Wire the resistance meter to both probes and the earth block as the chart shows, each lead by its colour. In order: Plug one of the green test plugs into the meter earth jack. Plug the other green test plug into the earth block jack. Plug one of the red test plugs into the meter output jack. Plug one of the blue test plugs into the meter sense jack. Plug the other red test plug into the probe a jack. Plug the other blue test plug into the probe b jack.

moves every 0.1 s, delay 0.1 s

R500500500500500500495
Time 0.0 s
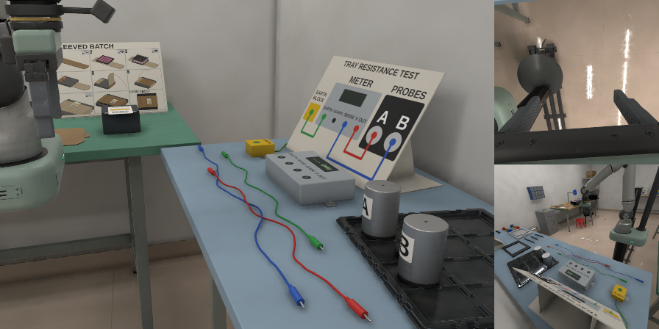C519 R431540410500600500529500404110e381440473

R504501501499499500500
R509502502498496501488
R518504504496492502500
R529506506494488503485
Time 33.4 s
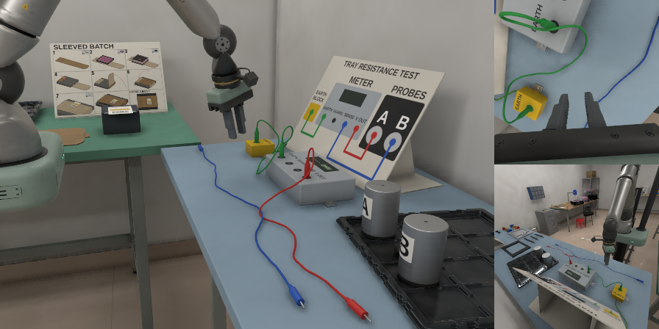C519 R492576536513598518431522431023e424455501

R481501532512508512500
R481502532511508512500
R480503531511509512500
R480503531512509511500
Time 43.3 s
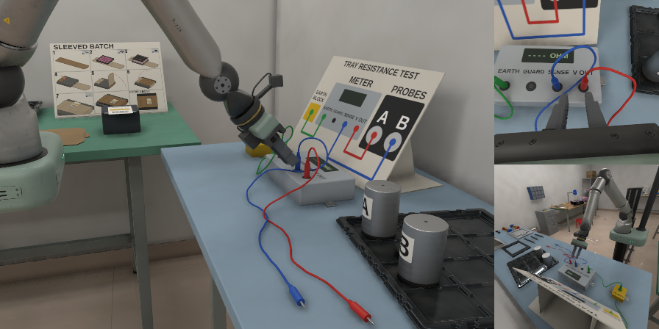C519 R524577482561577517541488409024e430463459

R503497466487489506500
R503498466487489506500
R503499467486489506500
R505499466486489506500
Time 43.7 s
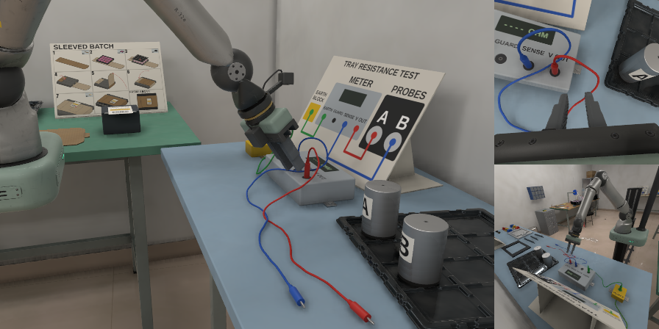C519 R525576467551585510557475422024e429465450

R505499467487489506500e502509485
R505499466487489506500e503509487
R505500466486490506500e505509491
R505500468486490506500e506509494
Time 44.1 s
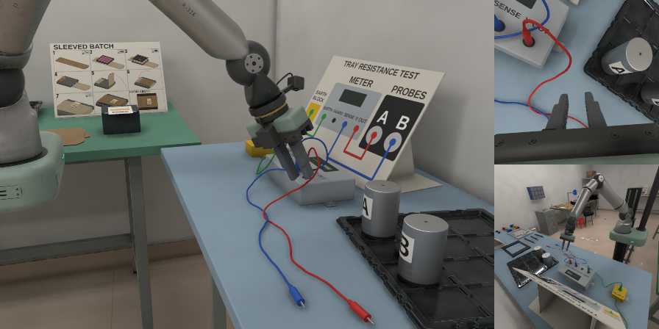C519 R527575453543590501570468436024e429468445

R505500467486489506500e507509496
R505500467486489506500
R506501468487489506500
R506501467487489506500
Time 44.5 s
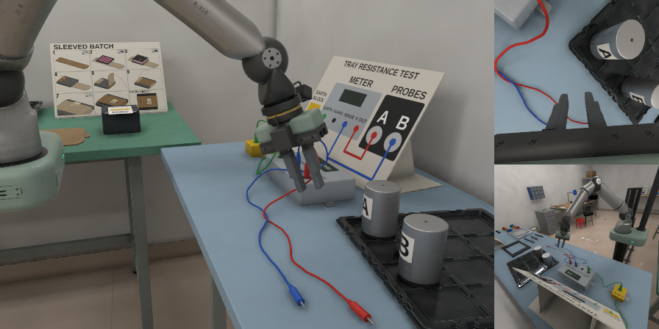C519 R529575439535593488583464457024e432472443

R506501466486490506500
R506501468486490506500
R506501468486489506500
R506502467486489506500
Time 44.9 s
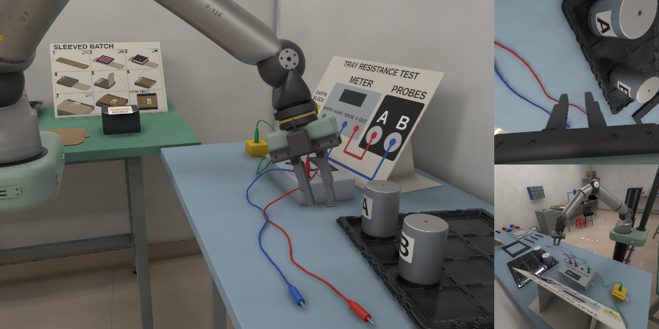C519 R531576424529592475592466479024e436477442

R507502468486489505500
R507502468486489505500
R506502467486489506500
R506504468487489506500
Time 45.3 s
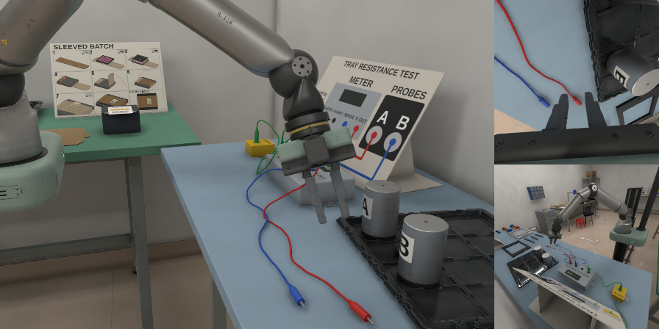C519 R534577408526587458596474504024e441483442

R506505469487489506500e507514496
R505506468486489506500e507514496
R506508469486490505500
R506511472487490505500
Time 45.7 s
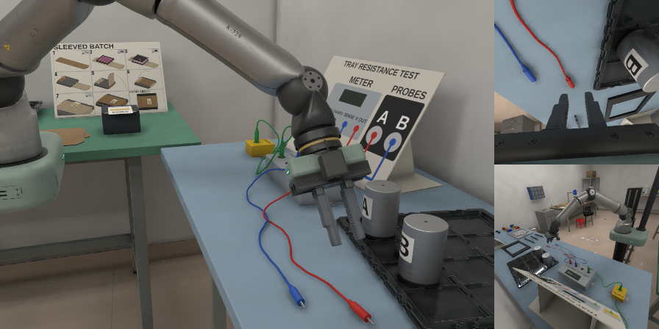C519 R536579395525581447596485523024e443488440

R505513475488490505500
R503515480490492504500
R502515488493494503500
R501512493496497501500
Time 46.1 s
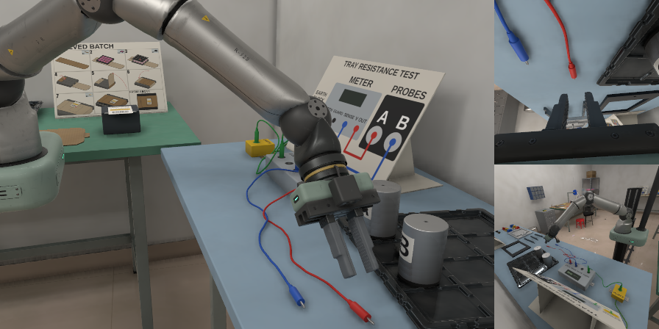C519 R539585384528572437592499539024e448496440

R501507497
hold
R500500500
hold
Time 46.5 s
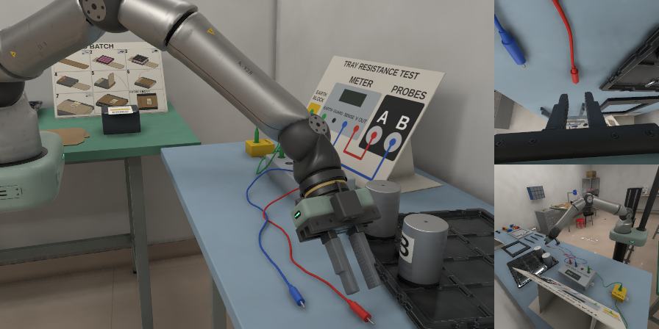C519 R539588382529571436591500541024e449497440

hold
R500510500
R500519500
R500520501
R500515500
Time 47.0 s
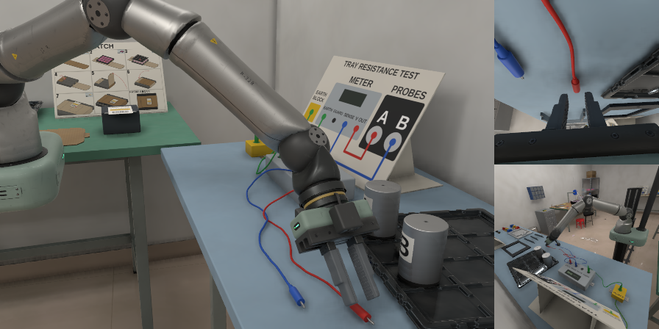C519 R539594383529571436591500540024e451501441

R499510500
hold
R500500500
hold
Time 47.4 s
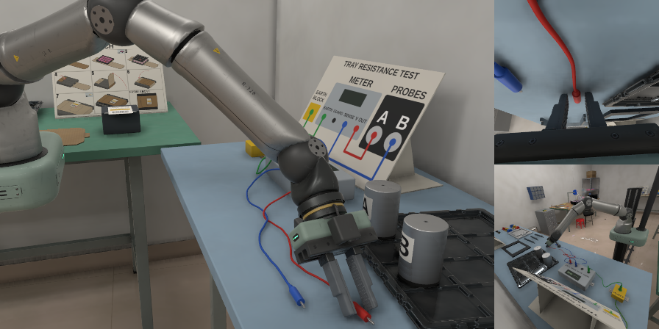C519 R539597382529571435591500540024e451502441

R500500500500500500476
R500500500
hold
hold
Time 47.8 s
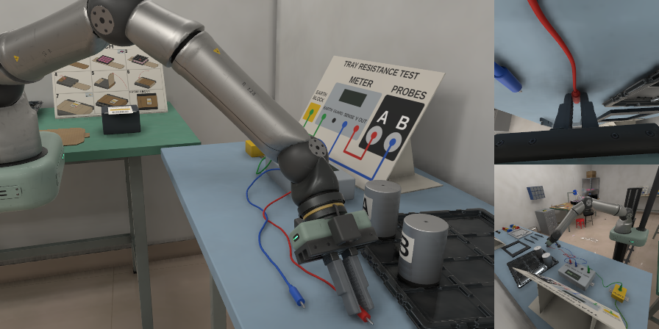C519 R539597382529571435591500541010e451502441

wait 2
R500494501501501500500
R501487502503502500500e493493495
R501479504508504499500e489490489
R502475506512506498500
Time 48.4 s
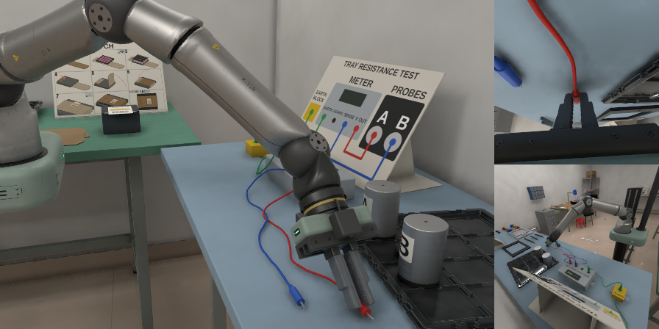C519 R539594383528572436592499539010e450501440

R503473509515508498500
R504475512516509498500
R505478514517509497500
R506479516517509497500
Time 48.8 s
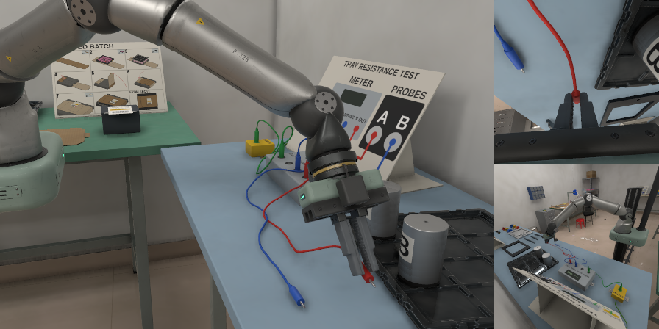C519 R540583387524583450596489527010e446497435

R506481517516509498500
R506482519516509498500
R507483520517509497500
R507484521517509497500
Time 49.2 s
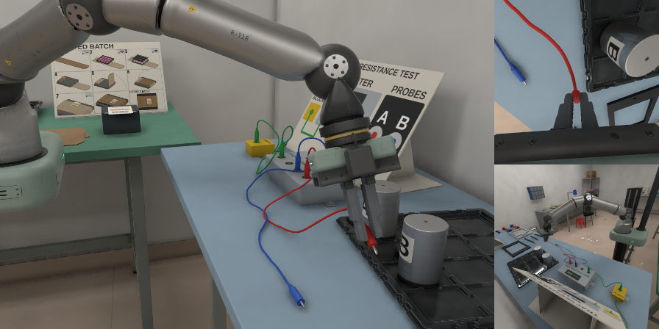C519 R543573396522593472598479507010e445498433

R507486522517509497500
R508487523516509498500
R508489523516509498500
R509490524517509497500
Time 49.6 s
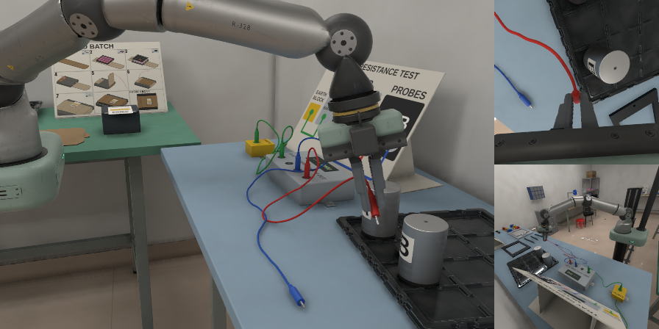C519 R546567404523597490596476489010e445500433

R508490525517510497500
R508491526517510498500
R509492526517509497500
R509494526516509497500
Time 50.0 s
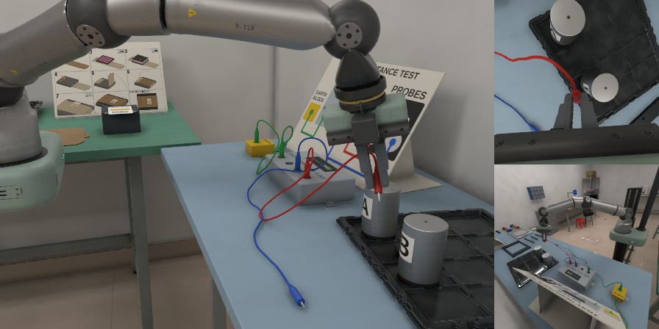C519 R550563415527596511592477469010e447503433

R509495526516509497500
R510496526517509497500
R510497526517509497500
R510498527517509497500e496506491
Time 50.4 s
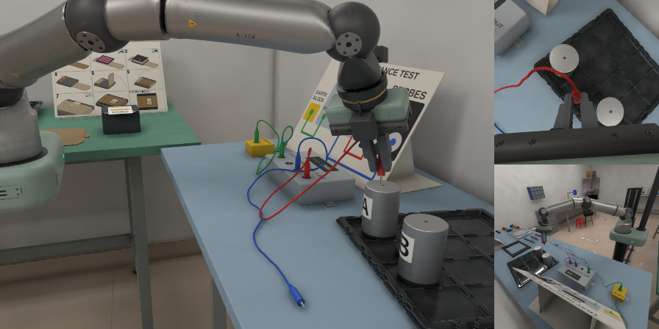C519 R555560428536587533585484449010e446505430

R510500527517509497500e495507490
R509504526516509498500e495508490
R508508524514507498500
R507510518511506498500
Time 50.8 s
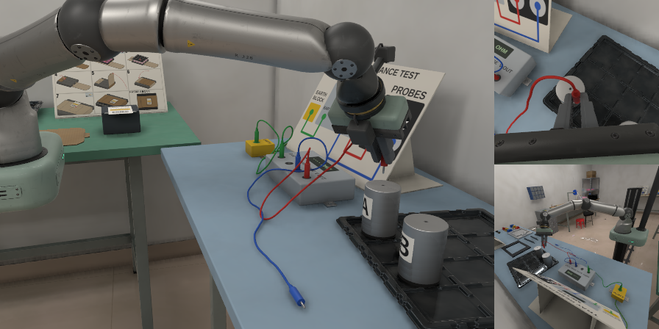C519 R559561441544576547576496436010e444508426

R504510511507504498500
R502508506
R500506502501500500500
R500504500
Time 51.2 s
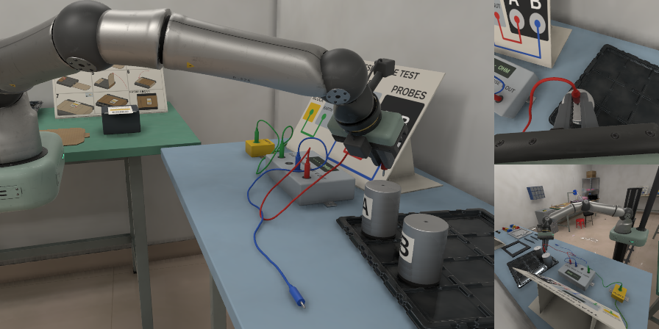C519 R561565445548571552573500432010e444511425

R500502500
R500501500
hold
hold
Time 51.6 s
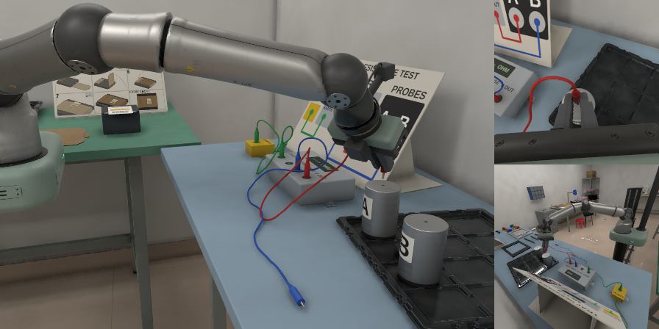C519 R561566445548571552573500432010e444511425

R500504500499500499500
R501509500499500498500
R501509500500500498500
R500508500
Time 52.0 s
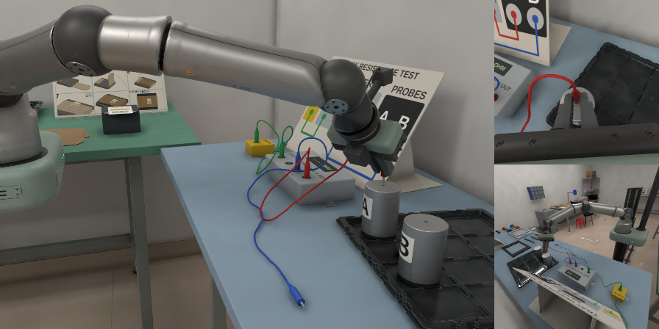C519 R561569445549570551573498432010e443512424

R500508500
R500511500499500501500
R500514500
R500514499498500501500
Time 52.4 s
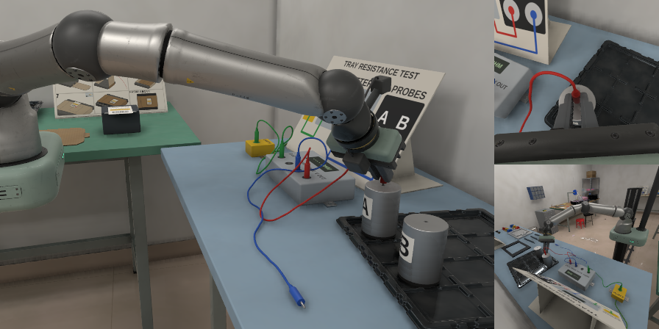C519 R561571445550570551573498432010e444514424

R500513499
hold
R500504500500500501500
R500501500
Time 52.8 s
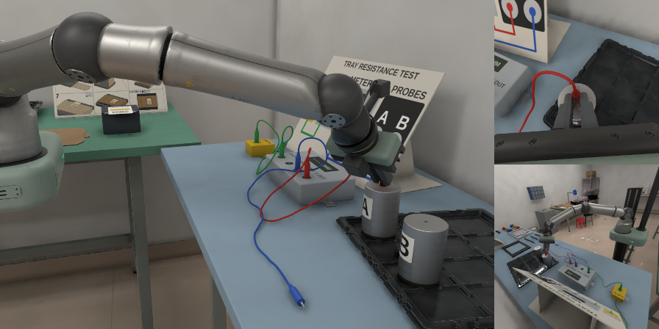C519 R561572445550570551573498432010e444514424

R500500500
hold
R500500500500500500500
hold
R500500500500500500514
hold
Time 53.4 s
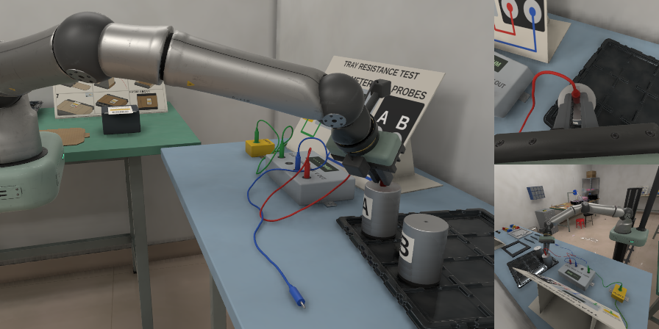C519 R561572445550570551573498432010e444514424

hold
hold
R499499499
R496496495
R492492491499500500500
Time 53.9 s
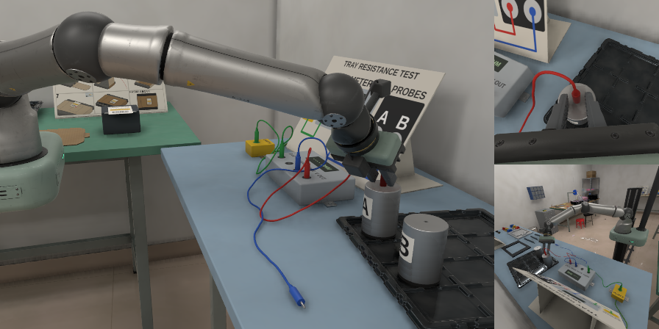C519 R561572445549570551573498432024e444514424

R487489486495498501500
R483487481492496502500
R482490479488494503500
R483493479485492504500
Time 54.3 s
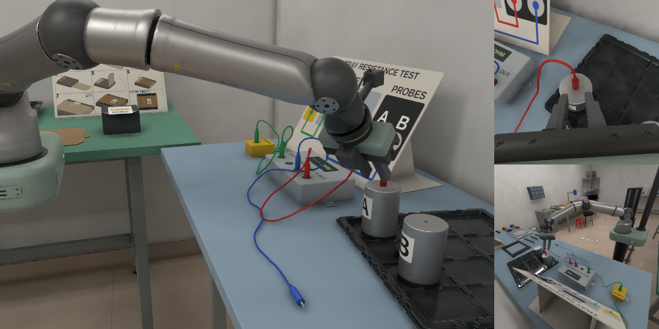C519 R556568439547574548575494434024e439508421

R484496479484492505500
R484498479483492504500
R484499480483492504500
R484499480483492505500
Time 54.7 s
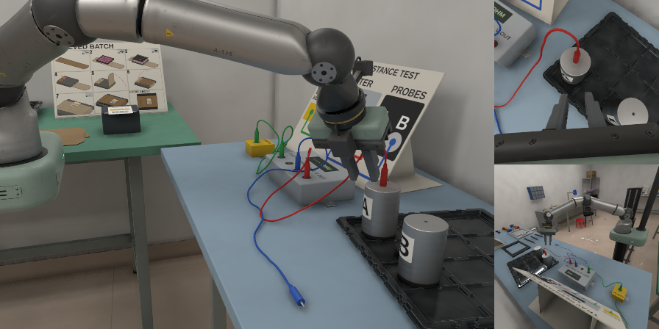C519 R547566428536588531584483448024e438498424

R485501479483492505500
R485502479483492504500
R484502479483492504500
R484503480483492505500
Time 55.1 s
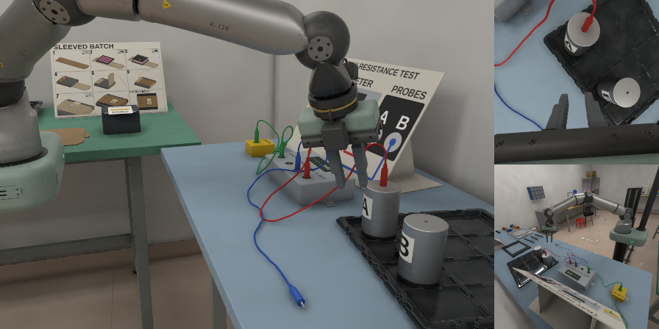C519 R540566419527596511591478464024e436491427

R485504481483492505500
R485505481483492504500
R485505480483492504500e495489504
R485506480484492504500e496490504
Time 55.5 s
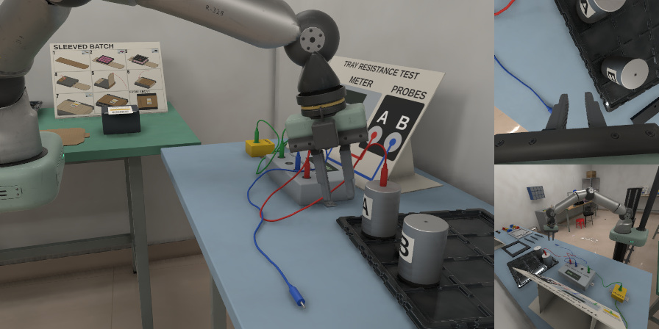C519 R533568410521597489596477482024e435486430

R485507480484492504500
R485508482483492505500
R486510483483492504500
R487511483483492504500
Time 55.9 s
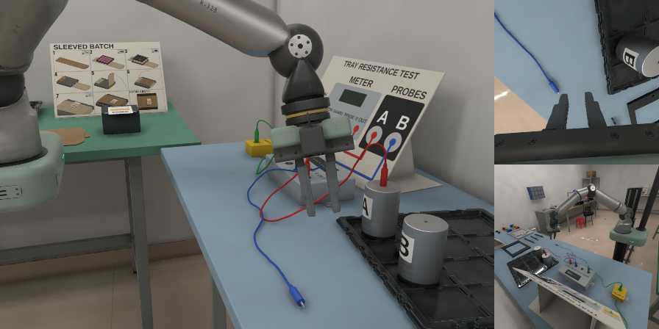C519 R527572402517593467598482500024e434481434

R487512483483492504500
R489515485483492504500
R490517487483492504500
R491519489484492504500
